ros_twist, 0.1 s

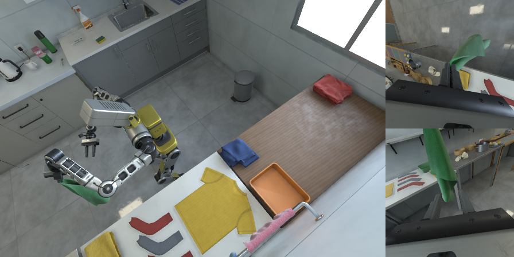R 434 -118 193, 49 83 -26, 86 -51 0, 41. L 525 113 430, 53 0 -85, -83 21 -51, 3. Base. Camera -34 820 1345, -18 -48 -86, -82 56 -14

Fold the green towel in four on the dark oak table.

right_twist: {linear: {x: 0.000, y: 0.000, z: 0.000}, angular: {x: 0.00, y: 0.00, z: 0.00}}
right_gripper: {position: 0.041}
left_twist: {linear: {x: 0.000, y: 0.000, z: 0.000}, angular: {x: 0.00, y: 0.00, z: 0.00}}
left_gripper: {position: 0.002}
cmd_vel: {linear: {x: 0.000, y: 0.000}, angular: {z: 0.00}}
